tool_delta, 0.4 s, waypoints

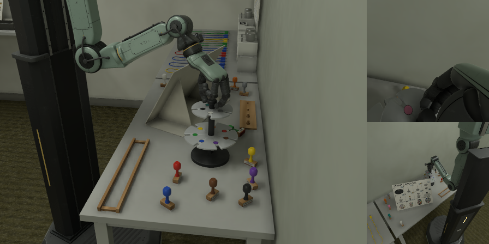R 94 504 1089, -2 100 1, 79 2 -61, 34, tips 19 30 148, 31 83 150, 8 83 149, -13 49 79. Base. Camera 728, 0 47 88, 100 0 0

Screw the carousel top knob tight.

R498501499498500441499t500500500i500499500m500500500r500500500
